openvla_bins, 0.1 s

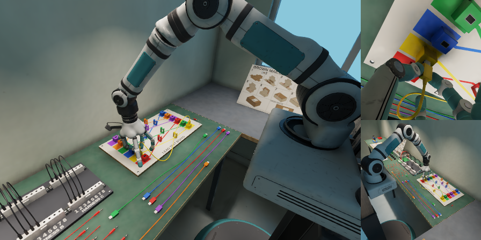R -186 125 800, 7 85 52, 81 -35 46, 40, tips 0 -7 145, 112 -36 129, 7 18 147, -34 46 147, -111 -36 129. Base. Camera 1367, 7 -84 -54

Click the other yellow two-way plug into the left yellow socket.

128 128 128 128 128 128 40 128 128 128 128 128 128 128 128 128 128 128 128 128 128 128 128 128 128
